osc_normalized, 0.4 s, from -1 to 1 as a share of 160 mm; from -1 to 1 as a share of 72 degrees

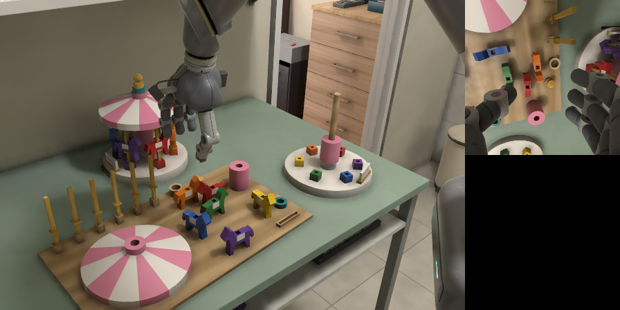R 639 -188 193, 20 -11 -97, 78 -58 23, 71, tips 0 -48 176, 30 46 178, 0 46 178, -30 47 178. Base. Camera 273 569 635, 29 -82 -50, -94 -34 1

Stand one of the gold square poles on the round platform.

[0.411, 0.136, -0.066, -0.018, 0.013, 0.101, 0.07, 0.000, 0.000, 0.000, 0.000, 0.000, 0.000, 0.000, 0.000, 0.000, 0.000, 0.000, 0.000, 0.000, 0.000, 0.000]
